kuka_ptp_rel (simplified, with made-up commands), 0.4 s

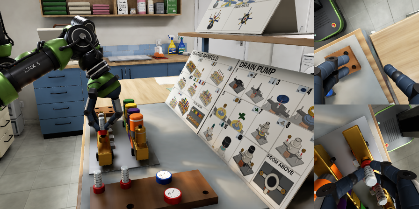R joints -29 -6 119 -24 -89 -136, 413 -70 113, -10 5 -99, -94 33 11, 6, tips 0 -10 144, 12 14 147, -12 13 147. L joints 27 -3 125 -20 -86 -152, 410 430 163, 0 0 -100, 51 86 0, 60, tips 0 39 145, 12 -38 147, -12 -38 147. Torso joints 736. Base. Camera 404 -755 377, 23 93 -30, 97 -25 -2

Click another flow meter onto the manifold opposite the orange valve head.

R: PTP_REL {A1 0.22, A2 -0.41, A3 -2.33, A4 0.08, A5 2.51, A6 0.92}
R: GRIP(0.0)
R: SET_thumb({thumb_x 0.0, thumb_y 1.5, thumb_z -0.3})
R: SET_index({index_x 0.0, index_y -1.4, index_z -0.1})
L: PTP_REL {A1 -0.15, A2 0.21, A3 -0.28, A4 -0.12, A5 -0.05, A6 0.10}
L: GRIP(60.4)
